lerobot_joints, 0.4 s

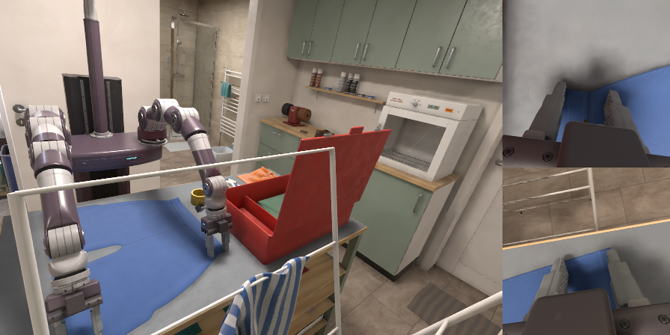R joints 1 89 -3 33 0 25 0, 762 -197 860, 58 -1 -82, -1 -100 0, 50. L joints 2 66 11 57 1 31 -3, 643 210 858, 25 0 -97, 1 -100 0, 49. Torso joints 746. Base. Camera 1214 -194 1462, -70 61 -38, 61 78 13
{"right_j1.pos": 0.6, "right_j2.pos": 89.0, "right_j3.pos": -2.6, "right_j4.pos": 33.3, "right_j5.pos": 0.1, "right_j6.pos": 25.0, "right_j7.pos": -0.1, "right_grip.pos": 53, "left_j1.pos": 2.3, "left_j2.pos": 65.6, "left_j3.pos": 11.2, "left_j4.pos": 57.1, "left_j5.pos": 0.9, "left_j6.pos": 31.5, "left_j7.pos": -2.8, "left_grip.pos": 53, "t1.pos": 746.2, "forward.pos": 0.0, "left.pos": 0.0, "turn_left.pos": 0.0}

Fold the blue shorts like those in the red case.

{"right_j1.pos": 0.2, "right_j2.pos": 89.8, "right_j3.pos": -2.9, "right_j4.pos": 32.5, "right_j5.pos": -0.7, "right_j6.pos": 25.1, "right_j7.pos": 0.9, "right_grip.pos": 35, "left_j1.pos": 1.9, "left_j2.pos": 66.2, "left_j3.pos": 11.2, "left_j4.pos": 56.6, "left_j5.pos": 1.3, "left_j6.pos": 31.6, "left_j7.pos": -2.7, "left_grip.pos": 42, "t1.pos": 745.8, "forward.pos": -0.1, "left.pos": 0.3, "turn_left.pos": 0.0}
